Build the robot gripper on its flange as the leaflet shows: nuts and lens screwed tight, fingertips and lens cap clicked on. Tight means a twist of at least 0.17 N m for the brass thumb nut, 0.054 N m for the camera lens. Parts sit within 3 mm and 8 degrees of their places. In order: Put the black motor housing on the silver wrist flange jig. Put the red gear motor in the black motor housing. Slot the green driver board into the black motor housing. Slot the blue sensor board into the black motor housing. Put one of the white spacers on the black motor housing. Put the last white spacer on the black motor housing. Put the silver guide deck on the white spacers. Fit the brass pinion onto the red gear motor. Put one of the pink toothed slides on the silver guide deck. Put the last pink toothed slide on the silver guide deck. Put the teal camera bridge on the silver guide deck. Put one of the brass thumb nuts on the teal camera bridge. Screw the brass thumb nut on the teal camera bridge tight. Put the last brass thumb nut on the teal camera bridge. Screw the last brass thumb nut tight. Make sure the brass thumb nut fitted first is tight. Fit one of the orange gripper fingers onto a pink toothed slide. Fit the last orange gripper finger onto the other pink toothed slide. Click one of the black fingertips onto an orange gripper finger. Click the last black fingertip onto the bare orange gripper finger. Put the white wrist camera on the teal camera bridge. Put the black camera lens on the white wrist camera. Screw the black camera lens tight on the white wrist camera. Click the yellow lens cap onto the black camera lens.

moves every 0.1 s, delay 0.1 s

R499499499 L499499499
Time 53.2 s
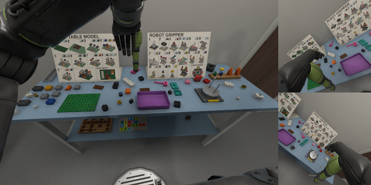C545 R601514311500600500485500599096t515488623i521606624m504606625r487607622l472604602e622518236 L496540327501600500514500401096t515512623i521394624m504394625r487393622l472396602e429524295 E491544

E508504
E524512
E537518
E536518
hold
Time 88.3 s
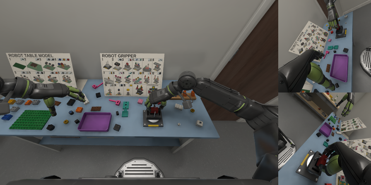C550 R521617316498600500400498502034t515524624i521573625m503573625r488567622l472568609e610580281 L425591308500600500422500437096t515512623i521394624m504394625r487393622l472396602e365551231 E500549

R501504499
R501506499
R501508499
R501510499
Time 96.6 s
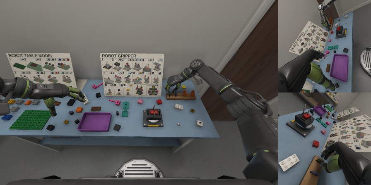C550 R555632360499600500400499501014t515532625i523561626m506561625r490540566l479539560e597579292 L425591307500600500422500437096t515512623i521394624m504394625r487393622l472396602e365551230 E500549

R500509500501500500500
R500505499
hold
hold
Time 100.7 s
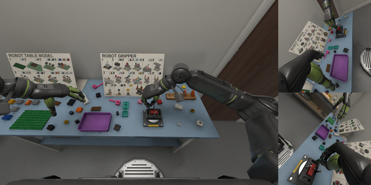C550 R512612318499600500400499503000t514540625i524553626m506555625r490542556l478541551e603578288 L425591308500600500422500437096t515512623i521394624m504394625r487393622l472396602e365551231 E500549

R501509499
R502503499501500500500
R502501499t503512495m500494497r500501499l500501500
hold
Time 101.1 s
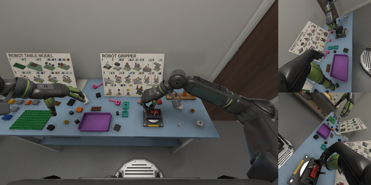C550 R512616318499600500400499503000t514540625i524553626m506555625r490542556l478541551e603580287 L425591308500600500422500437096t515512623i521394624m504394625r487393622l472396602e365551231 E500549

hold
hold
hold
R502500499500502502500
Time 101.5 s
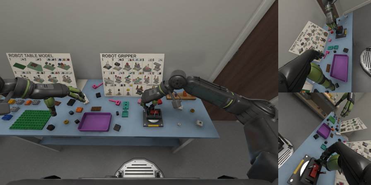C550 R512616318499600500400499503000t515539624i524553626m506554625r490543556l478542551e603580287 L425591308500600500422500437096t515512623i521394624m504394625r487393622l472396602e365551231 E500549

R502502498501503504500
R502502498501502504500
R502500498
R502499499500501501500
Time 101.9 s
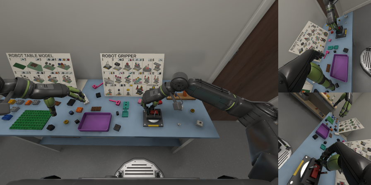C550 R512617318495600501400495506000t515539624i524553626m506554625r490543556l478542551e605581285 L425591308500600500422500437096t515512623i521394624m504394625r487393622l472396602e365551231 E500549

hold
hold
hold
hold
R500501498
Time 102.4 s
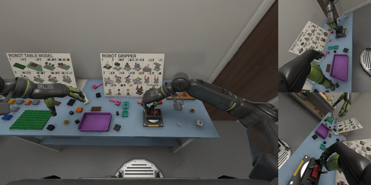C550 R512617318494600501400494507000t515539624i524553626m506554625r490543556l478542551e606581284 L425591308500600500422500437096t515512623i521394624m504394625r487393622l472396602e365551231 E500549

R500503498
R500504499
R501504500
R501504499
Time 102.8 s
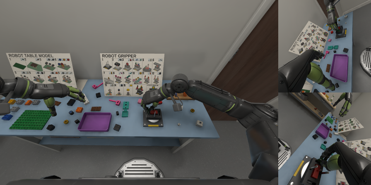C550 R512619317494600501400494506000t515539624i524553626m506554625r490543556l478542551e606582284 L425591308500600500422500437096t515512623i521394624m504394625r487393622l472396602e365551231 E500549

R501503499
hold
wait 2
Rt501506498i499497499m500497499
Rt500499500i500499500m500499500
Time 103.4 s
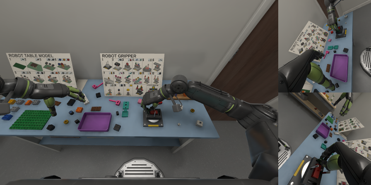C550 R512620317494600501400494507000t515539624i524553626m506554625r490543556l478542551e606582284 L425591308500600500422500437096t515512623i521394624m504394625r487393622l472396602e365551231 E500549

Rt500498500i500502500m500502500
Rt500497500i500504500m500504500
hold
Ri500504500r500500501
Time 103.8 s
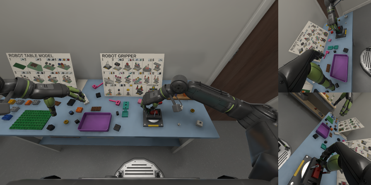C550 R512620317494600501400494507005t515536624i524556626m506557625r490543556l478542551e606582284 L425591308500600500422500437096t515512623i521394624m504394625r487393622l472396602e365551231 E500549

Rr500499502l500500503
Rr500498506l501498505
Rr500499504l501497506
Rr500499506l500499503
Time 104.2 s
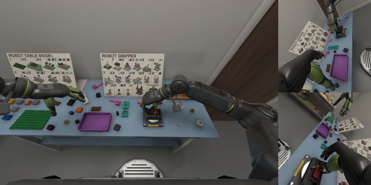C550 R512620317494600501400494507008t515536624i524559626m506558625r490541560l478541554e606582284 L425591308500600500422500437096t515512623i521394624m504394625r487393622l472396602e365551231 E500549

Rr500499505l500500502
Rl500500502
hold
R501495499r500500501
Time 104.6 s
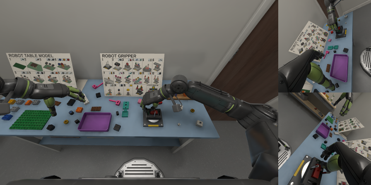C550 R512620317494600501400494507008t515536624i524559626m506558625r490540565l478540558e606582284 L425591308500600500422500437096t515512623i521394624m504394625r487393622l472396602e365551231 E500549

R501489499l501500501
R501488499
R501493499
Rl500499501e501496501
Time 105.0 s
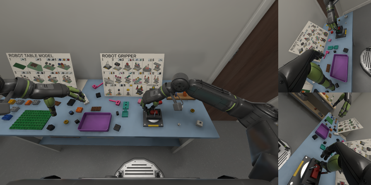C550 R512617317494600501400494507008t515536624i524559626m506558625r490540566l479540559e606581285 L425591308500600500422500437096t515512623i521394624m504394625r487393622l472396602e365551231 E500549

hold
hold
hold
R503486501t500497500i500502500m500503500
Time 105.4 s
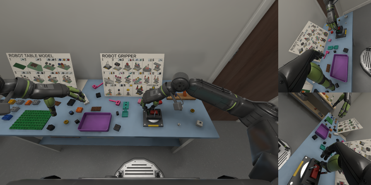C550 R512617317494600501400494507008t515536624i524559626m506558625r490540566l479539560e606580285 L425592308500600500422500437096t515512623i521394624m504394625r487393622l472396602e365551231 E500549

R507474504
R520474514
R534482524500499499500
R542489531500498499500
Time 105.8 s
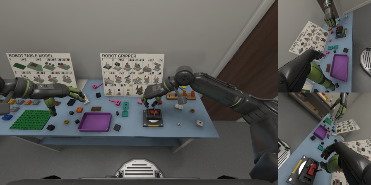C550 R518608322495600502400495506013t515533624i524561626m506561625r490540566l479539560e609575284 L425592308500600500422500437096t515512623i521394624m504394625r487393622l472396602e365551231 E500549

R543496533499498499500
R545499534
R544498533500499499500
R544499533500499498500
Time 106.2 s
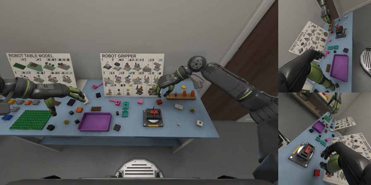C550 R537607337496600500400496504014t515533624i524561626m506561625r490540566l479539560e611573283 L425592308500600500422500437096t515512623i521394624m504394625r487393622l472396602e365551231 E500549

R544499533500499498500
R544499533500498499500
R542501532500498499500e490489513
R537512528e488494513
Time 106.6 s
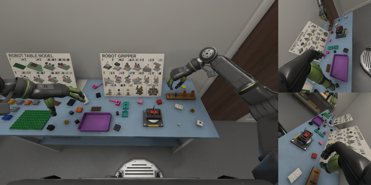C550 R554607350497600500400497502014t515533624i524561626m506561625r490540566l479539560e609571285 L425591308500600500422500437096t515512623i521394624m504394625r487393622l472396602e365551231 E500549

R530525523
R518539513500500498500
R507545504
R501538499
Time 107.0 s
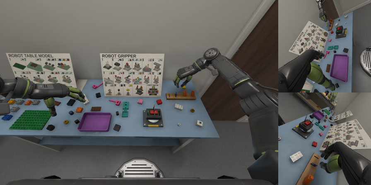C550 R567620360499600499400499501014t515533624i524561626m506561625r490540566l479539560e602574290 L425591307500600500422500437096t515512623i521394624m504394625r487393622l472396602e365551230 E500549

R500525498
R500514499501500500500
R500507499
R500502499
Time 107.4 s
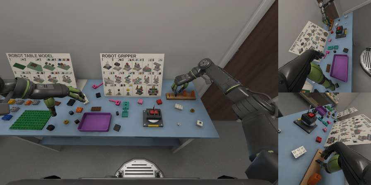C550 R567630360499600500400499501014t515533624i524561626m506561625r490540566l479539560e601578290 L425591307500600500422500437096t515512623i521394624m504394625r487393622l472396602e365551230 E500549

hold
hold
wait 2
R500504500
R500508502500501500500
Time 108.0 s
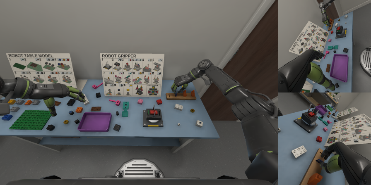C550 R567631360499600500400499501014t515533624i524561626m506561625r490540566l479539560e601578290 L425591307500600500422500437096t515512623i521394624m504394625r487393622l472396602e365551230 E500549

R500510501
R500509500
R500505499
hold
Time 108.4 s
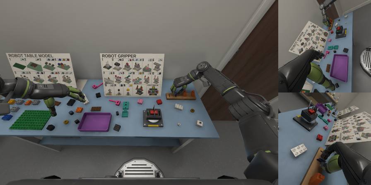C550 R566635361499600500400499502014t515533624i524561626m506561625r490540566l479539560e599579290 L425591307500600500422500437096t515512623i521394624m504394625r487393622l472396602e365551230 E500549

hold
Rt500505500i500494500m500495500
hold
Rt500505500i500494500m500495500
Rt500504500i500493500m500494500
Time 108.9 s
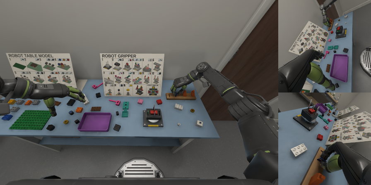C550 R566635361499600500400499502005t515537624i524556626m506557625r490540566l479539560e599579290 L425591307500600500422500437096t515512623i521394624m504394625r487393622l472396602e365551230 E500549

Rt500504500m500495500
Rt500501500i499497499m500499500
Rt501506498i498497498m500499498r500500499l500501499
Rt501511496i498496498m499497498r500500497l501500497
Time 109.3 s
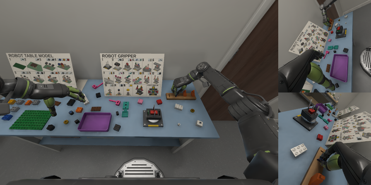C550 R566635361499600500400499502001t515537625i524552626m507554626r490540566l479539560e599579290 L425591307500600500422500437096t515512623i521394624m504394625r487393622l472396602e365551230 E500549

R501500499t502514495i499496498m499496498
Rt502513495r500500497l501500497
Ri499496498m500497498r500500497l501500497
Rt501511496i499496498
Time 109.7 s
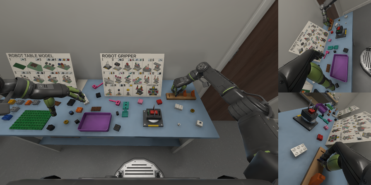C550 R566635361499600500400499502000t515538624i524552626m506553625r490540562l479539556e599579290 L425591308500600500422500437096t515512623i521394624m504394625r487393622l472396602e365551230 E500549

Ri499496497r500500497l500500498
R501498499i499496498r500500497l500500498
R501488499
R499477498r499501498l500501498
